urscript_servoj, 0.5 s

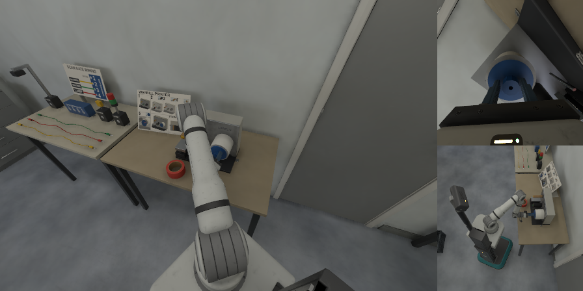R joints 31 66 127 -144 101 -41, 436 -374 135, 41 -91 -1, 60 28 -75, 43. Torso joints 607. Base. Head -46 44. Camera -20 90 842, 50 -52 -70, -72 -69 0
servoj([0.5392, 1.1504, 2.2236, -2.5204, 1.7551, -0.7114])
rq_move(154)
set_torso([0.607])
set_base([0.000, 0.000, 0.0000])
set_head([-0.8045, 0.7694])

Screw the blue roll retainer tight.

servoj([0.5429, 1.1507, 2.2241, -2.5272, 1.7588, -1.8501])
